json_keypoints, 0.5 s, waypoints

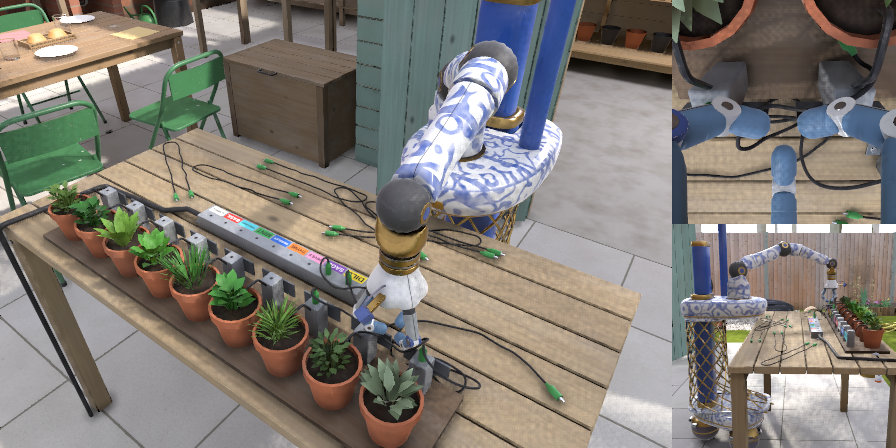R 641 187 108, 0 1 -100, -50 -86 -1, 22, tips 0 -19 132, 16 9 132, -16 9 132. Base. Camera 1145 458 736, -64 -49 -58, -60 80 -1
{"arm": {"points": [641.3, 186.3, 227.6, 651.9, 205.1, 107.8, 630.9, 169.1, 107.5], "thumb": [0.0, -18.9, 132.3], "index": [16.4, 9.4, 132.5], "middle": [-16.2, 9.3, 132.3]}, "base": [0.0, 0.0, 0.000]}

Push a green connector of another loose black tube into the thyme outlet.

{"arm": {"points": [640.6, 177.8, 227.6, 654.9, 192.8, 107.5, 631.0, 158.2, 107.7], "thumb": [0.0, -18.7, 132.1], "index": [16.6, 9.6, 132.6], "middle": [-16.5, 9.6, 132.4]}}
